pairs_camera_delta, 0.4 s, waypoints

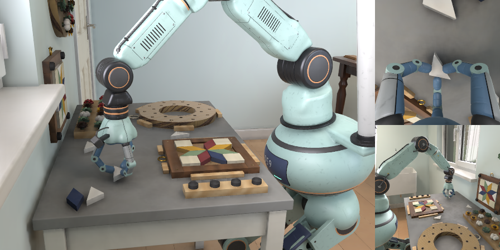R -173 120 976, -1 95 32, -63 -26 73, 25, tips 0 -21 133, 17 10 132, -18 10 133. Base. Camera 443, 1 -95 -32

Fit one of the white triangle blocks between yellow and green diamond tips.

position x=+31 y=-47 z=+9 grip=-15 thumb thumb_x=+0 thumb_y=+2 thumb_z=-2 index index_x=-4 index_y=-3 index_z=-2 middle middle_x=+4 middle_y=-2 middle_z=-3 | base forward=+0 left=+0 turn_left=+0.0
